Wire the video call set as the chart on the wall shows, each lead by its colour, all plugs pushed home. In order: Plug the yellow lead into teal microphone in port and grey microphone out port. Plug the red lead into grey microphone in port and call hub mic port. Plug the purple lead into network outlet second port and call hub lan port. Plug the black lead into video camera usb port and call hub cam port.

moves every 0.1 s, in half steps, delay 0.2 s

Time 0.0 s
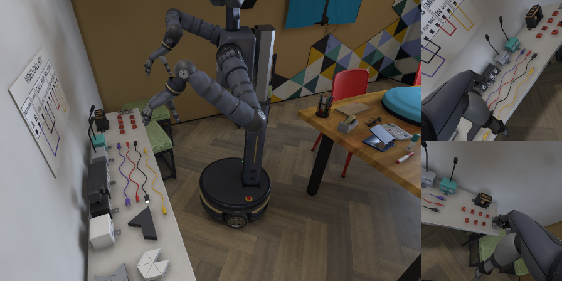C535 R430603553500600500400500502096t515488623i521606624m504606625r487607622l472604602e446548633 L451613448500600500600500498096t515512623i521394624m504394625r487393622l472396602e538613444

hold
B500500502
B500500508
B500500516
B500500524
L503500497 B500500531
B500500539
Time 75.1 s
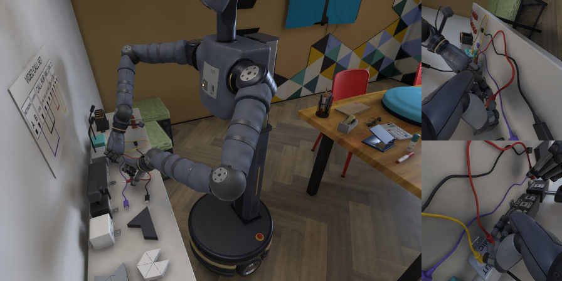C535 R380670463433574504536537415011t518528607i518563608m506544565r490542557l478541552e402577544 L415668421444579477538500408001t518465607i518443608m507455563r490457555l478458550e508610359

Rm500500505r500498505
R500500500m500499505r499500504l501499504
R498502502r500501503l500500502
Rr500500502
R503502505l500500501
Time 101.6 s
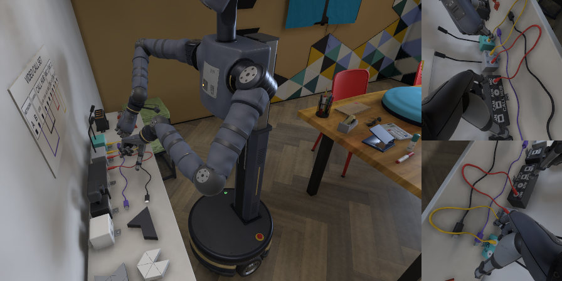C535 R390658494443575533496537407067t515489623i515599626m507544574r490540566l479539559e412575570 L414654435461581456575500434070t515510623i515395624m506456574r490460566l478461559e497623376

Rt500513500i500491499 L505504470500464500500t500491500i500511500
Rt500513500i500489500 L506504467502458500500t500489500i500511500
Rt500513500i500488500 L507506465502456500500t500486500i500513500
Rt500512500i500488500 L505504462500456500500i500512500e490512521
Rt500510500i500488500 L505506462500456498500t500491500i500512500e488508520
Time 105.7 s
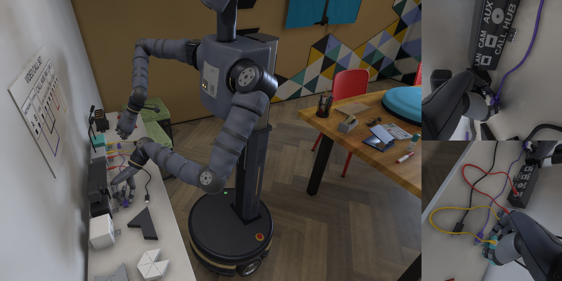C535 R390658494443575533496537407014t515526624i515567626m507544575r490540566l478539559e412575570 L415674401513582444597501524005t515467625i515438626m506456574r490460566l478461560e498633387

Lt503480493i504521492l501499497
R501500492500506500500 L504502499t502480493m500500497r500500497
R506498479498514502500 L506496501m500500497r500500497l501499497
R512498457493524505500 L509490498m500500497
R518498436488538508500 L512480488500502500500t503484494i501518493m500500497r500500497l500500498
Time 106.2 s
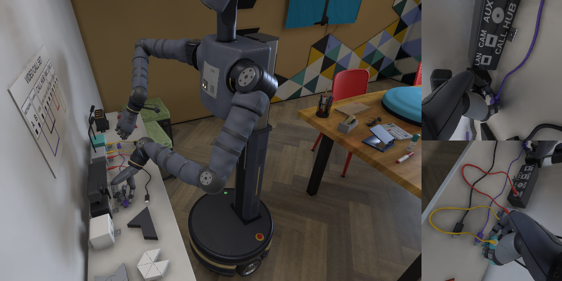C535 R390658492444575535491536407014t515526624i515567626m507544575r490540566l478539559e410575568 L416674402513582444597501524003t514465624i517439626m506456570r490460562l479460556e498633386

R523496419486548510500 L522474471t503490497i500512496m500500497r500500497l500500498
R525496409484552511500e466540374 L531472453500502500500t503492498i500510497m500500497l500500498
R525496407484554511500e478542366 L541478430500502498500i501509497m500500497r500499497l500499498
R525494407484554511500e492546366 L551482414500504498500m500500497l500499498
R527496407484554511500e506548369 L556486405500504500500t501490497m500500497
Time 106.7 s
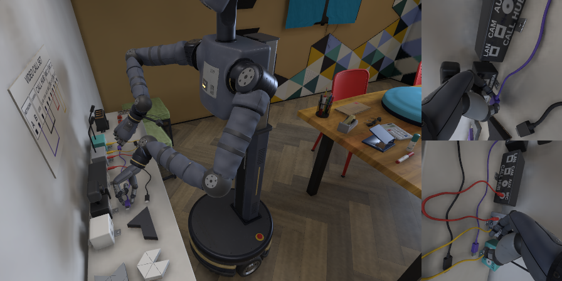C535 R396658474454576546454524414014t515526624i515567626m507544575r490540566l478539559e402585539 L421668394512582444597501522004t515467624i516439626m507456566r490460559l479460553e506630377

R525500407484554511500e518546371 L557486401500504500500
R526506405484552511500 L557486401500504500500m500499499r499498499l500499499
R524514405486550512500 L557486401500506500500
R520516416488540508500 L552488406e580440452
R513514439491528506500 L547490419500504500500
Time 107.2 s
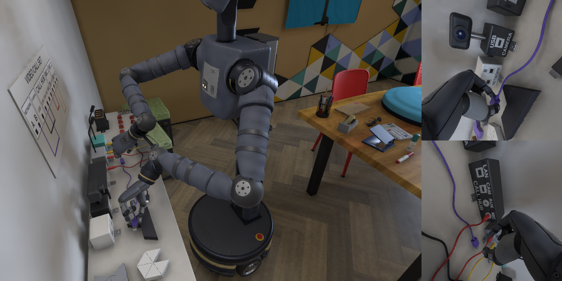C535 R404659446473580553414505450014t515526624i515567626m507544575r490540566l478539559e408599505 L438664365510582443598500518004t515467624i515439625m507455563r490458556l478458551e529619361

R506510467493516505500 L536490437
R500506488 L524492458
L513494476500500500500
hold
hold
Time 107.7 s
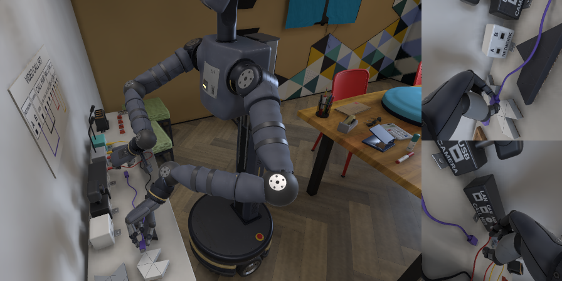C535 R406661437479582553407500463014t515526624i515567626m507544575r490540566l478539559e413602495 L446662350509582443599500516004t515467624i515439625m507455563r490458556l478458551e541609355

hold
R502508500500496500500
R502518500500492500500 L500500500
R502532500500490500500
R502540498500488500500
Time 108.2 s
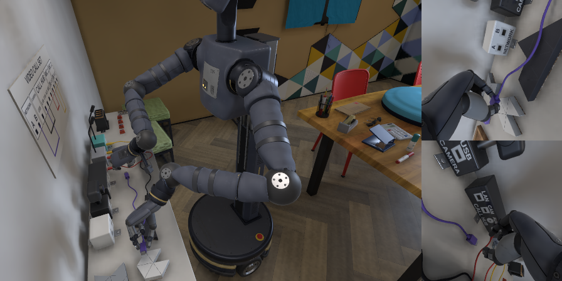C535 R406663437477582552408500460014t515526624i515567626m507544575r490540566l478539559e413603496 L446662349509582443599500516004t515467624i515439625m507455563r490458556l478458551e541609354

R502540500500492500500e504510501
R502536500500496500500
R502526500
R502520500
R500512500
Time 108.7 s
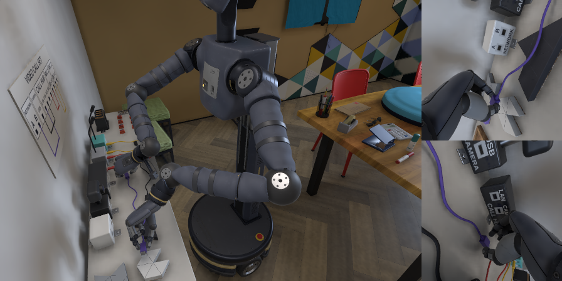C535 R406673437474582551411500454014t515526624i515567626m507544575r490540566l478539559e415607496 L446662349509582443599500516004t515467624i515439625m507455563r490458556l478458551e541609354

R500508500
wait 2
Rt501500500
hold
Rt501505500i501495500
Ri501494500
Ri501493500
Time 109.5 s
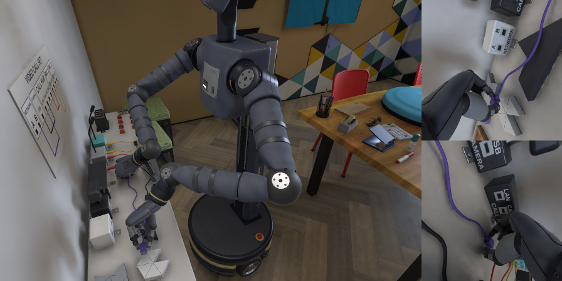C535 R406674437473582551411500454013t514527624i515567626m507544575r490540566l478539559e416607495 L446662349509582443599500516004t515467624i515439625m507455563r490458556l478458551e541609354

Rt500505500i501492499
Ri501491499
Rt500504500i501491499
Rt501501500i501495499
Rt501508497i502488496m500500498r500500499l501500499
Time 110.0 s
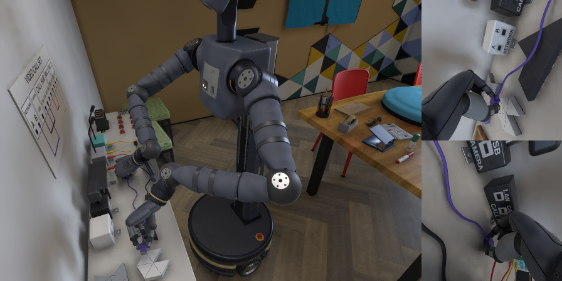C535 R406674436473582551411499454006t515532625i515562627m507544574r490540566l478539559e416607495 L446662349509582443599500516004t515467624i515439625m507455563r490458556l478458551e541609354

Rt502515495i504481493m500500497r500500497l501500497
Rt502520492i504478491m500500497
R502504502t502519493m500500497r500500497 L500500502500502500500
R502498502t502519493i503478491m500500497r500500497l501501498 L499496506500508500500
R502488502500498498500m500500497l501501498 L498492512500516500500
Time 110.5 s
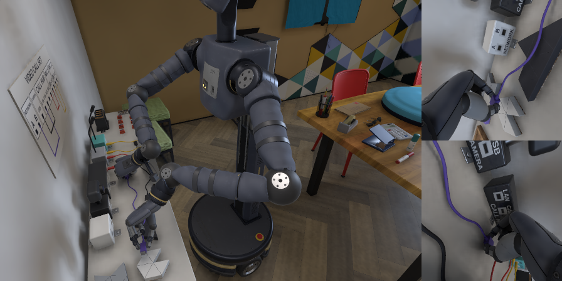C535 R406674436473582551411499454003t515534624i516560626m507544572r490540563l479539557e415607495 L446662349509582443599500516004t515467624i515439625m507455563r490458556l478458551e542609354

R502472500500492500500t501516495i503482493m500500497r500500497l500500498 L494486523500528500500
R507460495500484500500t501510497i502487496m500500497r500500497l500500498 L490482533500540500500
R512456490500468500500t501509498i502489497m500500497l500500498 L488482541500550500500
R515460486500454500500i502490497m500500497r500501497l500501498e474458520 L486482542500556500500t500489496r500499500
R515460484500446500500m500500497l500501498 L486484544502558500500t501487496i502512497
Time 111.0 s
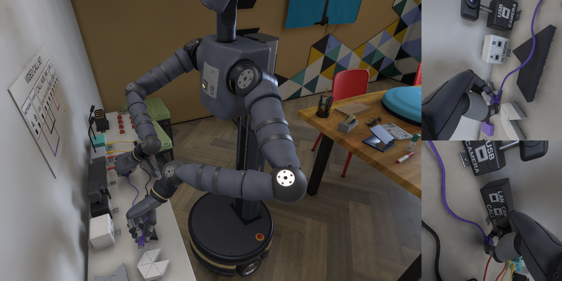C535 R407668436469582548416500446004t515533624i515560626m507544567r490540559l479540554e412603498 L444659355494582443600500490004t515467624i515439625m507455563r490458556l478458551e546603352

R517462485500444500500t501510497 L486488544502558500500t501485495i502514496
R517466485500442500500m500501498r500501499l500501499 L486500542502556500500t502484495i503516495
R517472485500442500500t501511496i501489496e477458536 L485510540500556500500t502482493i503518493
R517486485500442500500t502513496i502487495r500502499e479460537 L485520540500556498500t502480492i503520492
R515502484500444498500t502516495i502484494 L485526540502556498500
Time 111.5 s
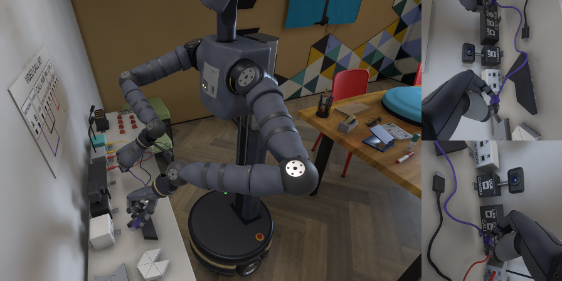C535 R411658431449582526454499411004t515533624i516560626m507545563r490541557l478541551e405591506 L439657367466582454581500441004t515465624i516439626m507455563r490457556l478458551e547596350

R513516486500446498500t502518494i503482493 L483528536502552500500
R512522488498448500500t502520493i503480493 L482526531500548500500t503481493
R512526488498446500500t503521493i504480492e492490531 L477526526500542500500
R511528486500444500500e494486521 L467524516500536500500t502486496i502514496
R499528482500452500500e495486513 L458518505502524500500t502488496i502512496
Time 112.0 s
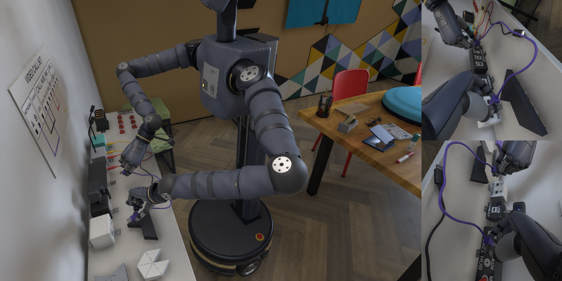C535 R415660426442582497504500400004t515533624i516560626m507545563r490543556l478542551e402587515 L434664377449582475544500410003t514465624i515439626m507455563r490457556l478458551e537594349

R486528479498462498500e497488506 L456512494502512500500t502491497i502509497
R471522480498474498500e498490500 L465506490
R463512481e499490494 L479502492
R466506486500496500500t503514496i499485495e501496492 L489498494
R477502490t502509498i498490497
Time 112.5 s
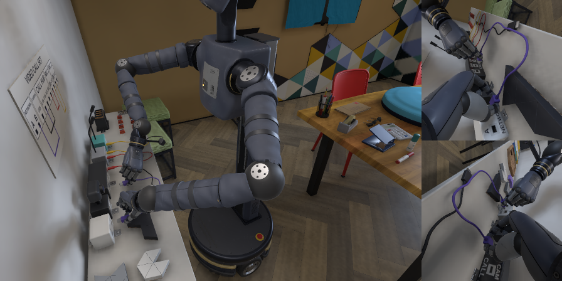C535 R410667419447582477539499408003t515534624i519560626m507545563r490543556l478542551e402584515 L423668377446583483531501405004t515466624i516439626m507455563r490457556l478458551e528600351

R489500496t503509497
Rt502510497i501490497
hold
R500500500
hold
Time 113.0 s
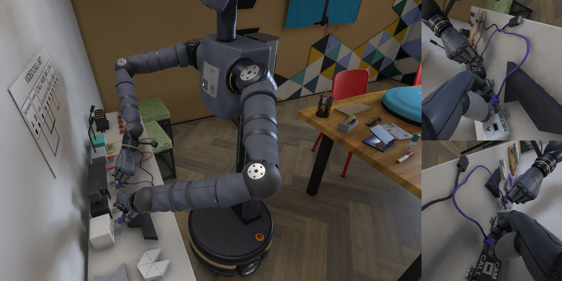C535 R407667418447582477540499408004t517533624i515560626m507545563r490543556l478542551e402583515 L423667377446582483531501405004t515466624i516439626m507455563r490457556l478458551e527600351

L500500500
R496498497500498500500 L496500499502498502500
R494498497502496500500 L494500497504496503500
R492498497502496500500 L492502497504496503500
R492498497502496498500 L491500496
R491500496t500510497 L492498497502500500500
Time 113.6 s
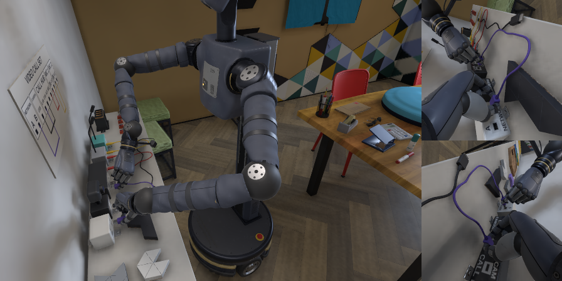C535 R406667417447582476541500409004t517533624i515560626m507545563r490543556l478542551e402582514 L422668377445582483533503406004t515466624i516439626m507455563r490457556l478458551e527601351

R491500496 L492498497
R491500496 L491500496
R491498496 L491500496
R492500499 L492500497
L492500497t502489497i501511497
